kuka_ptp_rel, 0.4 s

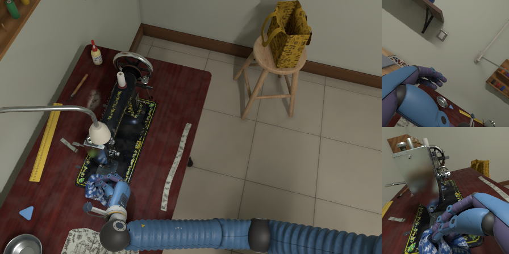R joints 48 10 -22 80 -41 -100 134, 953 -337 797, 75 -34 -56, -41 -91 0, 0, tips 14 32 144, 24 42 143, 7 46 143, -10 42 138. L joints 37 -2 -6 141 16 -86 82, 634 72 1117, 51 -85 -15, -86 -51 -4, 116, tips 15 27 139, 23 -111 142, 6 -111 142, -11 -111 137. Torso joints 262. Camera 620 5 1929, 8 -48 -87, -97 -24 5

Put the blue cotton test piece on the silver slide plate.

R: PTP_REL {A1 0.38, A2 -0.18, A3 0.10, A4 -1.31, A5 0.01, A6 0.76, A7 0.48}
R: SET_thumb({thumb_x -1.1, thumb_y -6.2, thumb_z 0.7})
R: SET_index({index_x 0.9, index_y 2.0, index_z 1.1})
R: SET_middle({middle_x -0.7, middle_y 1.2, middle_z 0.4})
